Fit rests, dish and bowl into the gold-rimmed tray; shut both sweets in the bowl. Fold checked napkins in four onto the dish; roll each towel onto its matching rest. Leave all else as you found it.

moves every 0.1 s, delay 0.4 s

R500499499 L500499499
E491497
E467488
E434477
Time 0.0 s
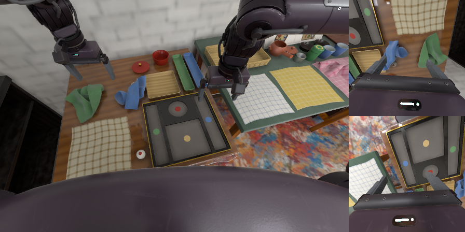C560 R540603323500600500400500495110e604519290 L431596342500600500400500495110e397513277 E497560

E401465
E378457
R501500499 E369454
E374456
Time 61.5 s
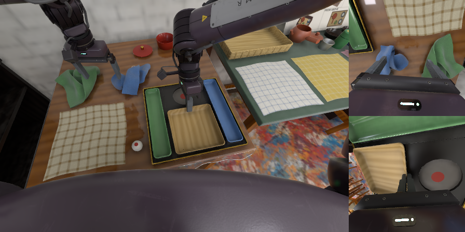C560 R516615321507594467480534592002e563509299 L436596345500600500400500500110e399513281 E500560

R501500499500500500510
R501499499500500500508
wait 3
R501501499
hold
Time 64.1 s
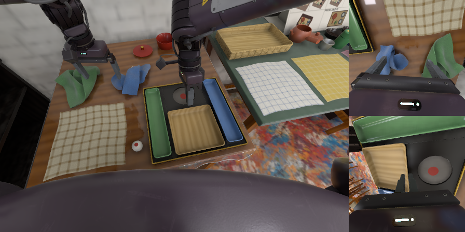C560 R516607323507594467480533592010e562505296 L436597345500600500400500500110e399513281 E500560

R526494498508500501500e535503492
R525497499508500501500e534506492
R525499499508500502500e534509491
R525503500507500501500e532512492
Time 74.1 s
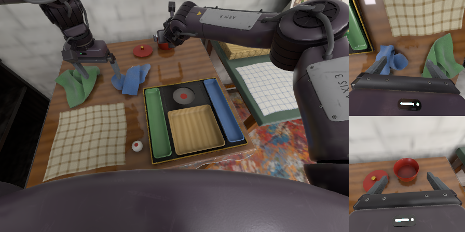C560 R493600415483556581598499521110e561539310 L436596345500600500400500500110e399513281 E500560

hold
hold
hold
R501499498
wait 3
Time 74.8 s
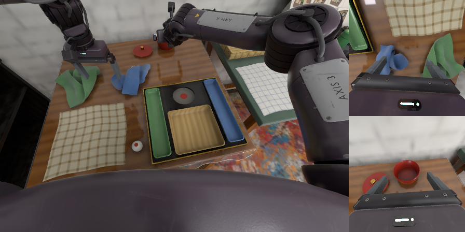C560 R493600417483555582598500520110e559540311 L436596345500600500400500500110e399513281 E500560

R501500500
R501501502
R500502503
R500502503
R499502503
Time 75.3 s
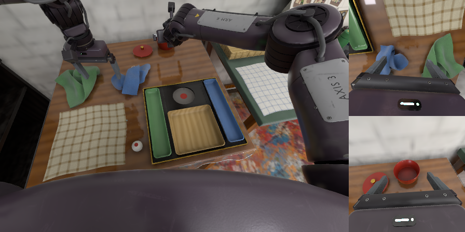C560 R493600417483555582598500520110e559540311 L436596345500600500400500500110e399513281 E500560

R500502503
R500502503
R500502504
R499502504
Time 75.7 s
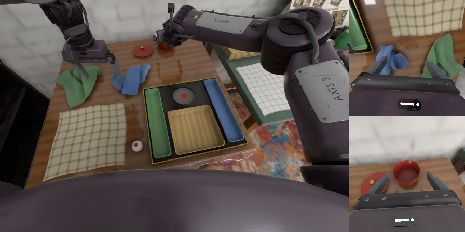C560 R492602418483555582598500520110e558542311 L436596345500600500400500500110e399513281 E500560

R500502503
R500502503501500500500
R500502503
R500502503
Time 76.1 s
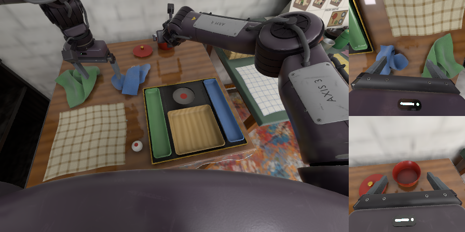C560 R492603421483555582598500520110e555543311 L436596345500600500400500500110e399513281 E500560

R500502503
R500502503
R500502503
R500502504
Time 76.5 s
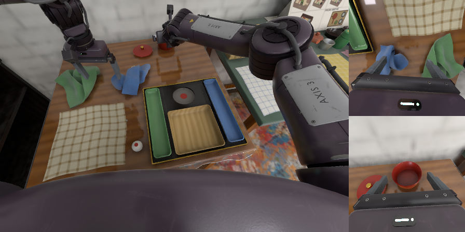C560 R491605423483554582598500520110e553545311 L436596345500600500400500500110e399513281 E500560

R500502503
R500502502
R500501503
R501502504
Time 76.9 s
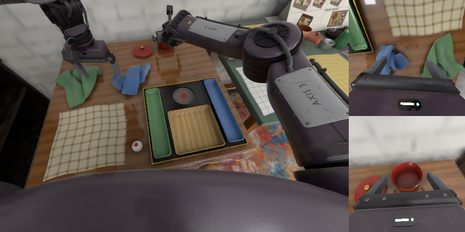C560 R491606425483554582598500520110e550547311 L436596345500600500400500500110e399513281 E500560

R500502503
R500502502
R500501502
R500502503
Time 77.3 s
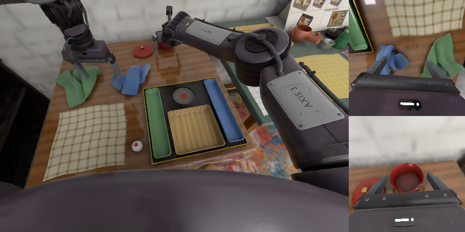C560 R490607427483554582598500520110e547550310 L436596345500600500400500500110e399513281 E500560

R501502503
R500502502
R501501501
R501500499
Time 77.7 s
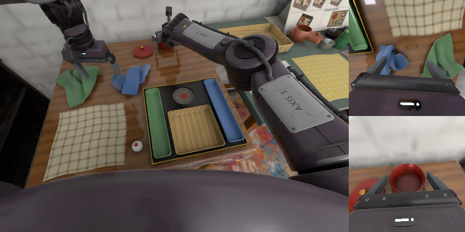C560 R490609429483554582598500521110e543552310 L436596345500600500400500500110e399513281 E500560

hold
hold
hold
hold
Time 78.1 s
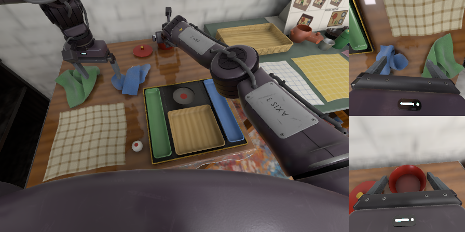C560 R489610431483554582598500520110e536557307 L436596345500600500400500500110e399513281 E500560

R502498496500500500497
hold
R502499496500500500497
hold
R502499496500500500497
hold
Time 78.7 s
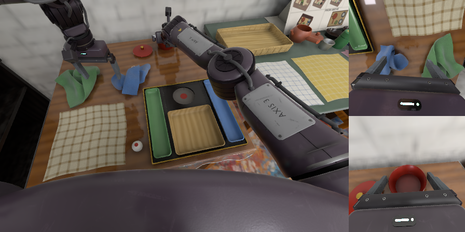C560 R489610431483554582598500520110e534558307 L436596345500600500400500500110e399513281 E500560

R502498496501500500497
hold
R503498497500500501497
hold
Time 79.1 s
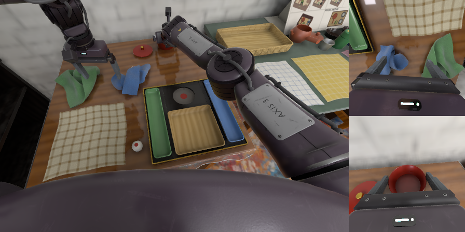C560 R489610431483555582598500520104e534558307 L436596345500600500400500500110e399513281 E500560

R501499496500500500497
hold
R502499496500500500497
R502499497500500500497
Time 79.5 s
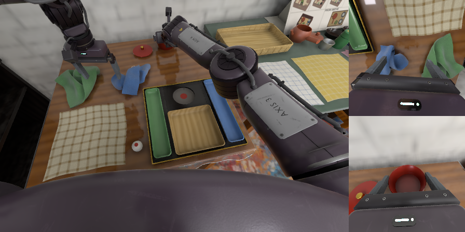C560 R490610431483554582598500520099e535557307 L436596345500600500400500500110e399513281 E500560

R502499497500500500497
R502499496500500501497
R502499496500500501497
R502499496500500500497
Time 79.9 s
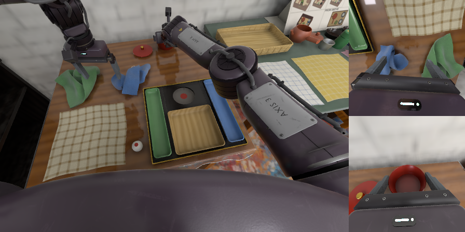C560 R489610431483554582598499520099e535557307 L436596345500600500400500500110e399513281 E500560

R502499496500500500497
R502499496500500500497
R502499497500500500497
R502499497500500501497
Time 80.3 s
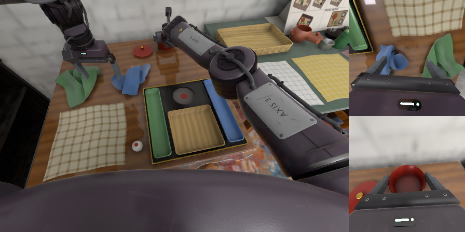C560 R489610431483554582598500520099e535557307 L436596345500600500400500500110e399513281 E500560

hold
hold
R502491495
R503483492500500500497
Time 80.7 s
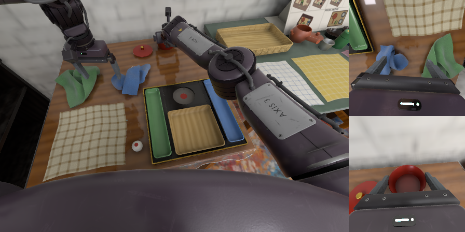C560 R489610431483554582598499520099e535557307 L436596345500600500400500500110e399513281 E500560

R505474487
R506473480500500500497
R508480473500500500497
R508490468500500500497
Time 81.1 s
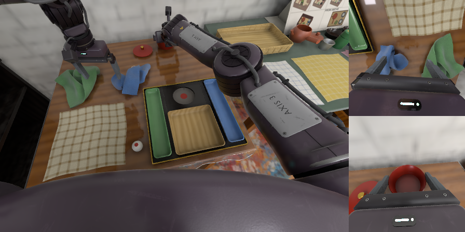C560 R490607430483554582598500520099e540553309 L436596345500600500400500500110e399513281 E500560

R509496465500500500497
R509499465499500500497
R509500465499500500497e524489496
R509499465500500500497e523490495
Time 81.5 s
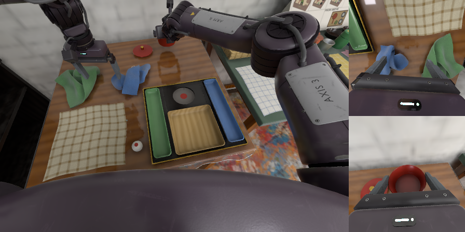C560 R492599421483554583598499520099e553543311 L436596345500600500400500500110e399513281 E500560

R509499465500500500497e521492495
R510500465
R510500466
R509500466
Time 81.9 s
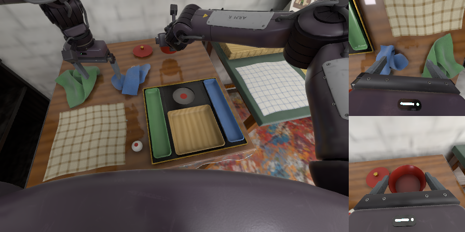C560 R495599406483554582598499520099e567537310 L436596345500600500400500500110e399513281 E500560

R509500465
R509500465
R509500466e513496494
R509500466e512496494
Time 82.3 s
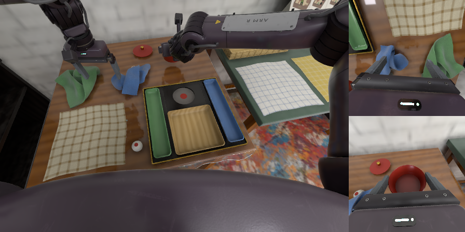C560 R499598391483554582598500520099e577533307 L436597345500600500400500500110e399513281 E500560

R509500465500500500500e511498495
R509500465e510498495
R509500466
R509500466
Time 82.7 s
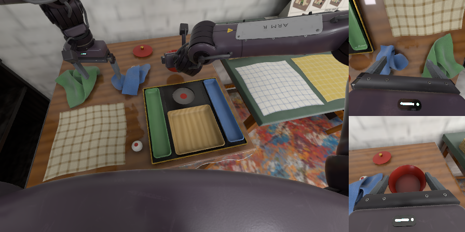C560 R503598376483554582598500521099e584532304 L436596345500600500400500500110e399513281 E500560

R509500466
R509501465
R508505468
R507511472e495502503
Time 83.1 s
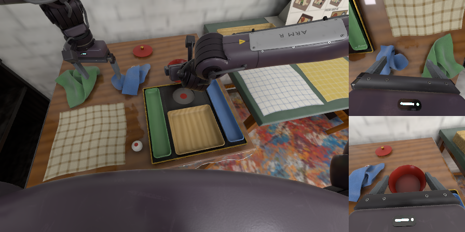C560 R507598361482554582598500521099e589530302 L436596345500600500400500500110e399513281 E500560

R505515480
R502514489
R501509496
hold
